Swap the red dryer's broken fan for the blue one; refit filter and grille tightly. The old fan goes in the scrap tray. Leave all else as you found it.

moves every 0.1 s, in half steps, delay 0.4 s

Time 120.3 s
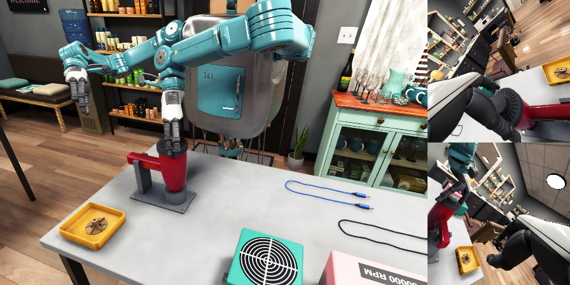C529 R408559408516589458532455417018t515523624i515570625m507543574e396549515 L473575389500600500469499595096t516511623i524397625m506395625e529504386

L501500498500480500500
hold
hold
hold
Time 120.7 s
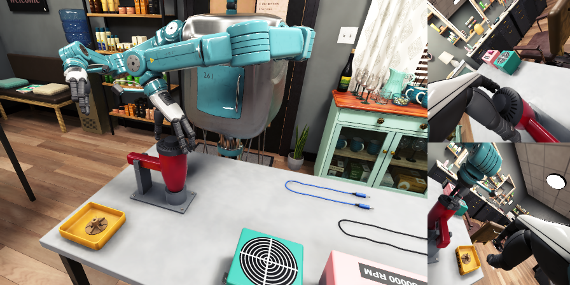C529 R408560408516589458532455417018t515523624i515570625m507543574e396549515 L473575389500600500415500553096t516511623i524397625m506395625e520514391

L500500500500502500500t500492501i500503500m500505500
L500500500500504500500i500503500
Lt500493501i500502500m500505500
L500500500500504500500t499495500m500505500
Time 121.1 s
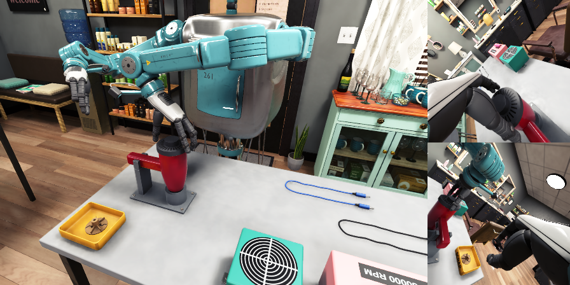C529 R408559408516589458532455417018t515523624i515570625m507543574e396549515 L473575389500600500411500545096t516511623i524397625m506395625e519515391

L500500500500506500500t499500500i500494498m501505500
L500500500500510500500i500492498m501505500
L500500500500522500500m500505500
L500500500500534500500m500505500
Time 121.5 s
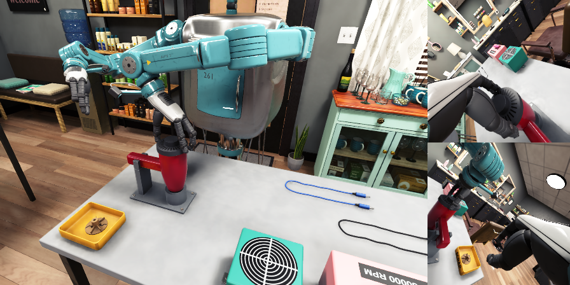C529 R408559408516589458532455417018t515523624i515570625m507543574e396549515 L473575389500600500412500547086t516503625i523404627m506400625e520514391

L500500500500540500500t500495501i501500500m500502500e512474493
L500500500500542500500t501484501i500506502m500507500
L498500499500552500500t501474501i500512503m500512500
L498502499500564500500t501474499i499511502m500514499
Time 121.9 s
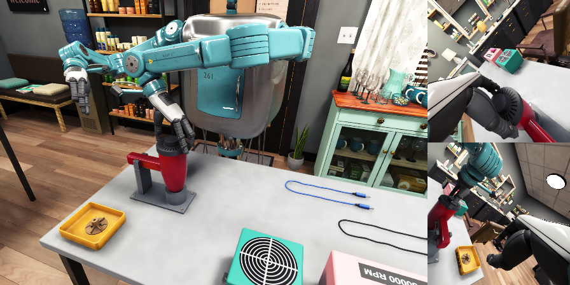C529 R408559408516589458532455417018t515523624i515570625m507543574e396549515 L473575389500600500418500557087t515503624i523398625m506405625e520514391

L498500499500572500500i499510502m500516499e536474480
L498502499502572501500
L498500499500572500500
L497500501500572500500e548478478
